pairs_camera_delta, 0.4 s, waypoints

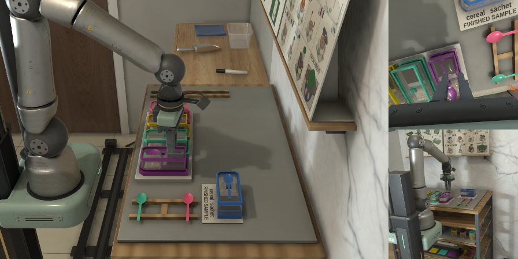R -60 42 1223, 0 84 55, -18 54 -82, 18. Base. Camera 799, 0 -85 -53

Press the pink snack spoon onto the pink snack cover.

position x=+17 y=+32 z=-58 rotation rx=+2.4 ry=+25.3 rz=+17.1 grip=+4 | base forward=+0 left=+0 turn_left=+0.0
